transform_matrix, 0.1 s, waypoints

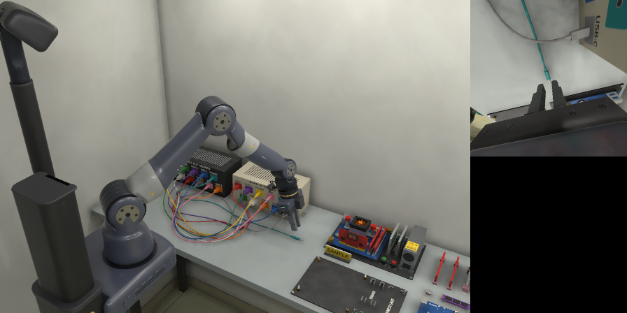R 519 -338 859, 1 -26 -97, 100 3 0, 16. Base. Camera -652 -841 1825, 74 47 -48, 54 -84 -1
matrix: -0.025 1.000 0.010 0.519 0.965 0.027 -0.259 -0.338 -0.259 0.003 -0.966 0.859; gripper: 0.016
base: 0.000 0.000 0.000

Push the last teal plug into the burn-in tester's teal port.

matrix: 0.006 1.000 -0.008 0.519 0.967 -0.008 -0.255 -0.338 -0.255 -0.006 -0.967 0.825
